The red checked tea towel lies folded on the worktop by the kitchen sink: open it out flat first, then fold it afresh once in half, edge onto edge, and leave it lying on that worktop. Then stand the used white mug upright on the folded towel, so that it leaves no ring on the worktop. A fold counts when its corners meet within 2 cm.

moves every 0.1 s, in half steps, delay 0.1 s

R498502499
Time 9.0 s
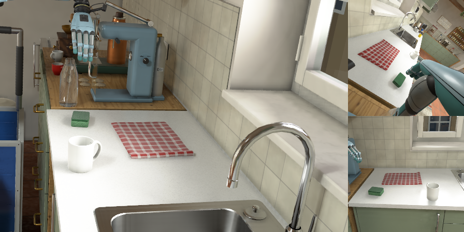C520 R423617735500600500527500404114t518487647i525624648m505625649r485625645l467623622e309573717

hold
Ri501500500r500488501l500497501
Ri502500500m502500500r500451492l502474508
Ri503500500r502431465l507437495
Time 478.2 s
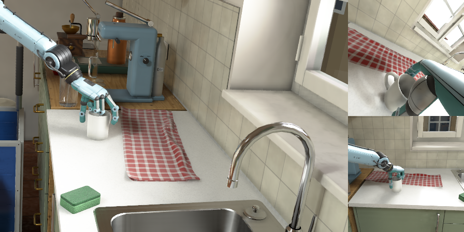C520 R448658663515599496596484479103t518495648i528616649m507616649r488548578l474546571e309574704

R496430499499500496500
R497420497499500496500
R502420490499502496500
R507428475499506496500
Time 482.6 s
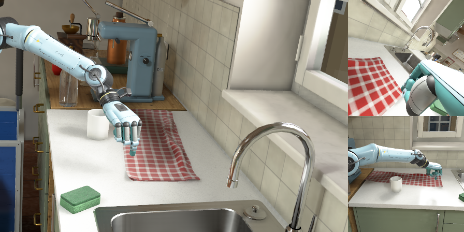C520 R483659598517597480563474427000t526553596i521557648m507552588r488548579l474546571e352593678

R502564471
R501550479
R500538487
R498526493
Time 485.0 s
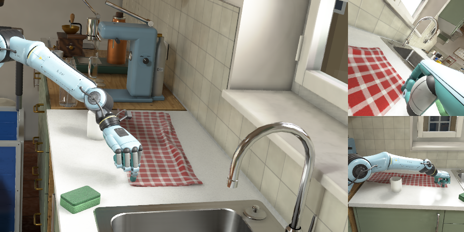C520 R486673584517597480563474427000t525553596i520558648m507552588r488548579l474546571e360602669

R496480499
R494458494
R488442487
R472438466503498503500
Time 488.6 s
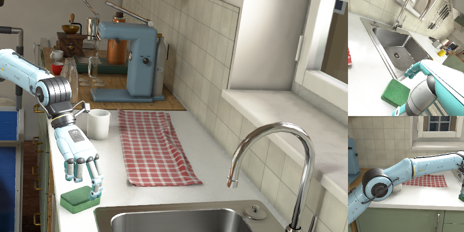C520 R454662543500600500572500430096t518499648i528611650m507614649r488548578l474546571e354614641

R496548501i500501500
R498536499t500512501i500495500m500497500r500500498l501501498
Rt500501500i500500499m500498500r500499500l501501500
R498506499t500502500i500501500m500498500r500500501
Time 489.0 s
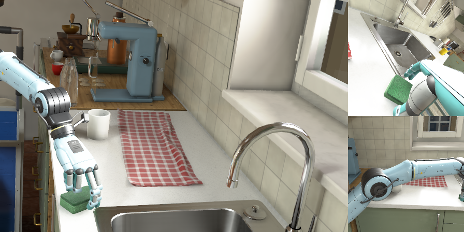C520 R454669543500600500572500430085t518506649i528609650m507610649r488548577l475546570e354613641

Rt500495499i500501500m500501500l500500501
hold
hold
Rt500503500i500499500m500496500
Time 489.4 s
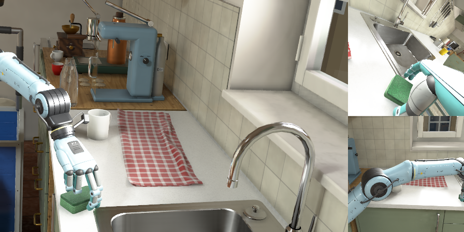C520 R454669543500600500572500430091t518502648i528610649m507610649r488548579l475547571e354613641

Rt500508500i500495500m500493500
Rt500510500i500492500m500490500
Rt500511500i500490500m500490500
Rt500511500i500490500m500489500
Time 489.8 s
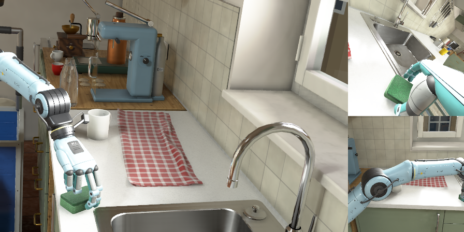C520 R454669543500600500572500430071t518512648i528602649m507599649r488548579l475547571e354613641

Rt500509500i500490500m500495500
Rt500502500i500496500m500495500
Rt500502500i500495500m500495500
Rt500503500i500495500
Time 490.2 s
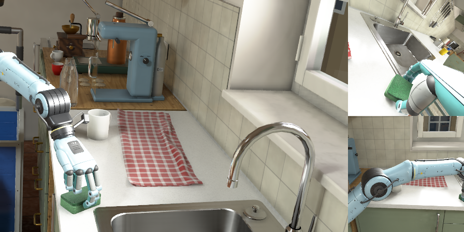C520 R454669543500600500572500430059t518517648i528594650m507593650r488548579l475547571e354613641

Rt500504500
Rt500503499i500498499m500497499
Rt500508499i500496499m500495499r500500498l500500498
Rt500512499i500494499m500493498r500500496l501500497
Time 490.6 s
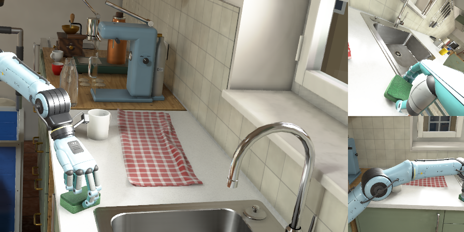C520 R454669543500600500572500430055t518518648i528591649m507591649r488548579l475547571e354613641

hold
Rt501510499i500495500m500494499r500500496l501501497
Rt501507499r500500497l501501497
Rt500505500m500496500r500500497l501501497
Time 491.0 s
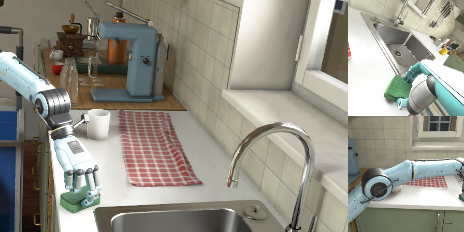C520 R454669543500600500572500430046t518524648i528587649m507587649r488548573l475548566e354613641

Rt500503500r500501497l500500497
Rl500501498
Rt500503500r500501500l499500500
Ri500498500r500501502l500500502
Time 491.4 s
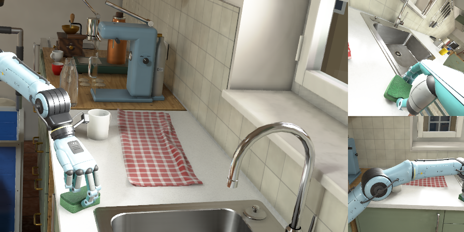C520 R454669543500600500572500430047t518523648i528587649m507586649r489549571l475548564e354613641

Rt500503500m500498500r500500503l501499503
hold
Rr500499502l500499502
Rt500503499r499500502
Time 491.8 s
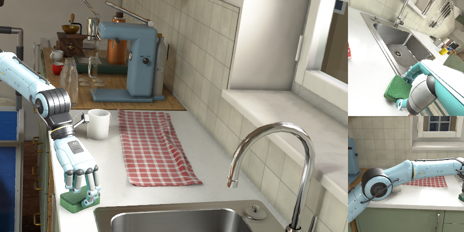C520 R454669543500600500572500430049t518521649i528587649m508587650r489548574l475547567e354613641

Rl500500502
Rr500500502
hold
R497502501
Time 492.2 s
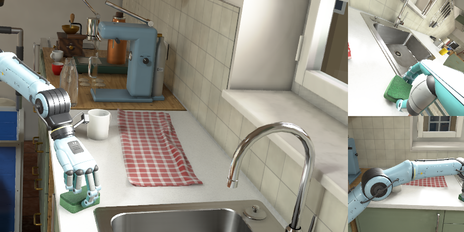C520 R454669543500600500572500430050t518520648i528587649m508587650r488548576l474547569e354613641

hold
hold
R495478507
R493454514
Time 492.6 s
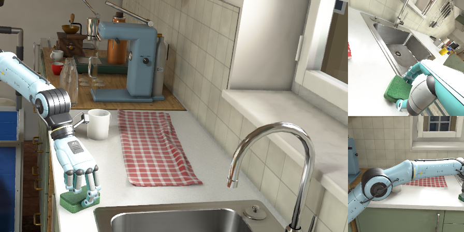C520 R454669543500600500572500430050t518520648i528587649m508587650r488548577l474547569e354613641

R490432528
R486424539500498500500
R481430565500492500500
R474436590500486500500
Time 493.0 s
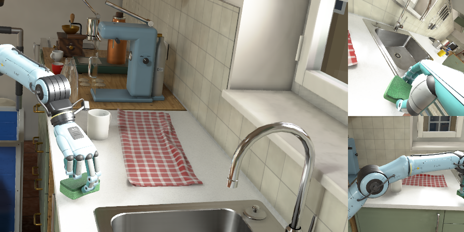C520 R453659547500600500572500431050t518520648i528587649m508587650r488548577l474547569e352610644

R467442614500482500500
R465446626500480500500
R463450631502480501500
R463452631502478501500
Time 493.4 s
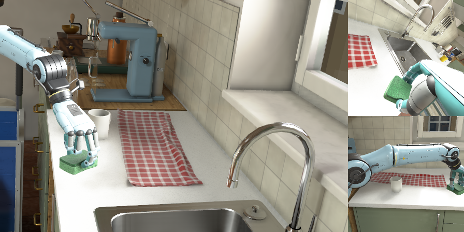C520 R448648568500600499579499439050t518520648i528587649m508587650r488548577l474547569e341594660

R462458633502478501500
R462466635502476501500
R461476637502476501500
R460484639502474501500
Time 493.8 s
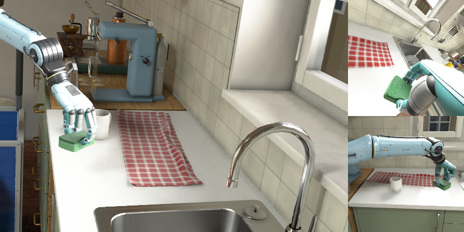C520 R443642587500600499585499448050t518520648i528587649m508587650r488548577l474547569e333586671

R460490639502474501500
R460494639502474501500
R460494639502474501500
R460496639502476501500
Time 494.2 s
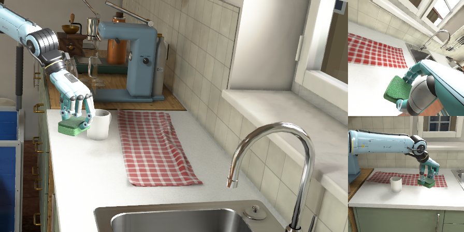C520 R436640612500600499593499462050t518520648i528587649m508587650r488548577l474547569e319577689

R460496639502476501500
R460494639502474501500
R462494639502474501500
R462494639502474501500
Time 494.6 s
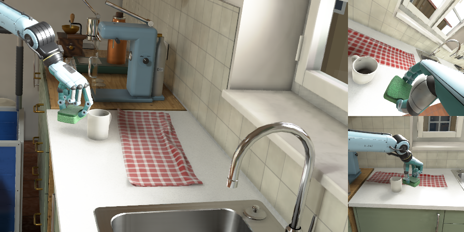C520 R430639635500600499597500476050t518520648i528587649m508587650r488548577l474547569e307574700

R467498637502474501500
R472502635502476501500
R483508630502476501500
R489512624502478501500
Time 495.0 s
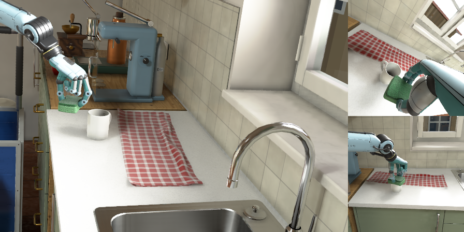C520 R425639657500600499599500489050t518520648i528587649m508587650r488548577l474547569e296573708

R498516618503480499500
R503522616503480499500
R505524615503480499500e503494499
R508528613502480501500
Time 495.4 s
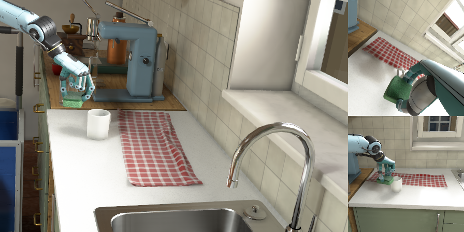C520 R426642676500600499600500500050t518520648i528587649m508587650r488548577l474547569e291573711

R507538603502482501500
R506552589502484501500
R503568563
R501578539503494499500
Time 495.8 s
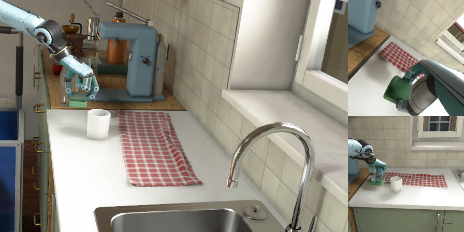C520 R427648690500600499600500509050t518520648i528587649m508587650r488548577l474547569e289572711

R500584517
R498586506
R497574501
R498560499
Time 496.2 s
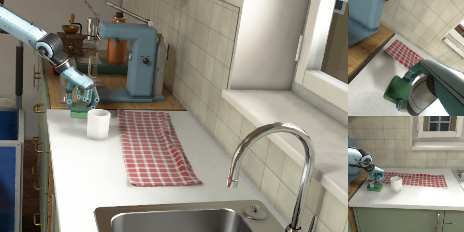C520 R427663694500600500599500510050t518520648i528587649m508587650r488548577l474547569e293573710

R498544499
R498534499
R496524499
hold
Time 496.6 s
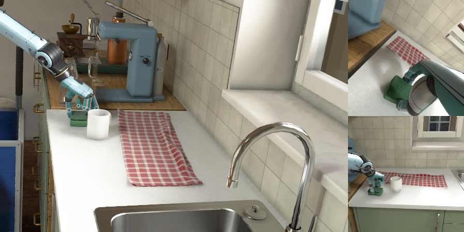C520 R427669694500600500599500510050t518520648i528587649m508587650r488548577l474547569e295573710

hold
R499504497
hold
hold
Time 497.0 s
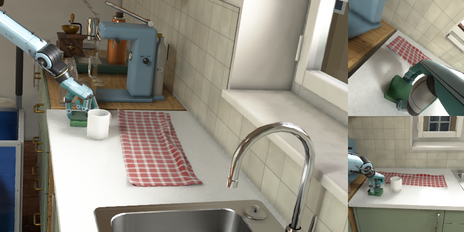C520 R427669694500600500599500510050t518520648i528587649m508587650r488548577l474547569e295573710

Rt500503500i500501500m500500499r500500501l500500501
Rt500495500i500508500m500508500
Rt500488500i500516500m500517500r500500502l500500501
Rt500487500i500517500m500517500l501499501
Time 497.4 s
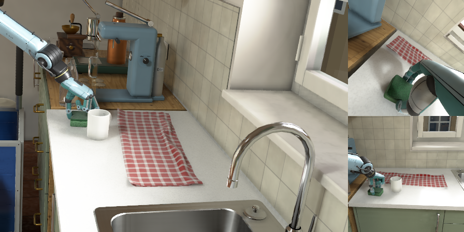C520 R427669694500600500599500510064t517514648i528596650m508596650r488548578l474547570e295573710

Rt500490500
hold
hold
hold
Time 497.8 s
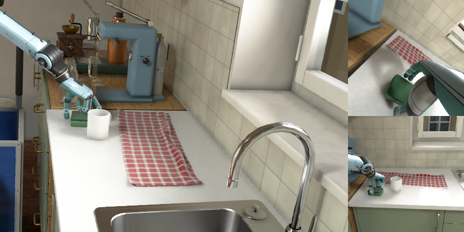C520 R427669694500600500599500510085t517504648i528607650m508607649r488548579l475546571e295573710

hold
hold
hold
hold
